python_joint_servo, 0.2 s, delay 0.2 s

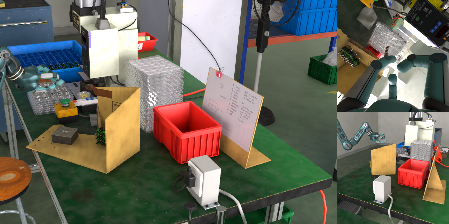R joints -49 15 125 -26 -112 23, 488 263 217, 95 13 -27, 26 12 96, 10, tips 0 0 153, 17 10 113, -17 10 113. Torso joints 657. Camera 142 -1334 885, 40 80 -44, 90 -44 3
arm.servo_j([-0.861, 0.258, 2.183, -0.459, -1.962, 0.395])
arm.gripper.move(0.010)
arm.move_thumb(0.000, 0.000, 0.153)
arm.move_index(0.017, 0.010, 0.113)
arm.move_middle(-0.017, 0.010, 0.113)
torso.move(0.657)

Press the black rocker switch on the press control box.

arm.servo_j([-0.874, 0.503, 1.797, -0.301, -1.838, 0.431])
